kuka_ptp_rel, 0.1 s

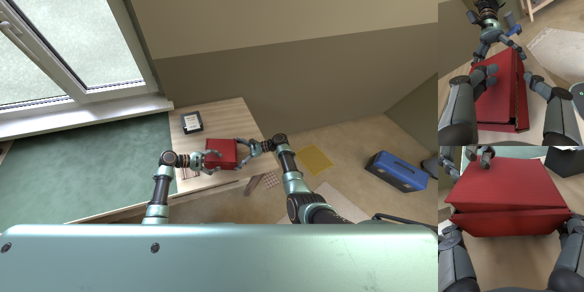R joints 18 6 62 66 -86 -9, 517 -85 43, 3 87 -50, 100 -3 0, 126, tips 0 -87 138, 12 88 138, -12 84 140. L joints -4 -5 95 60 -80 -25, 445 8 93, 19 -89 -42, -89 2 -45, 44, tips 0 30 145, 12 -29 147, -12 -33 147. Torso joints 749. Base. Head 0 57. Camera 130 7 737, 53 0 -85, 0 -100 0

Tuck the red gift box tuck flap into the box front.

L: PTP_REL {A1 0.77, A2 0.20, A3 -1.31, A4 0.24, A5 -1.00, A6 2.49}
L: GRIP(41.0)
L: SET_middle({middle_x 0.0, middle_y 2.3, middle_z -0.7})
